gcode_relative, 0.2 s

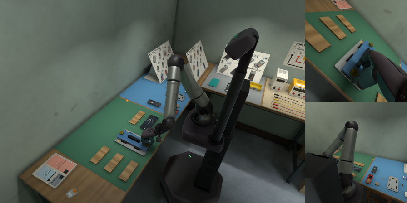R 320 310 47, 0 1 -100, 99 12 0, 9, tips 13 29 124, 16 63 125, 7 45 62, -10 43 56, -22 42 50. Base. Camera 15 1042 1012, 29 -73 -62, -91 -40 5

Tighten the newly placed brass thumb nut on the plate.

G91 G1 X0.6 Y-0.1 Z0.1 A0.1 B0.1 C-9.0 S0.0
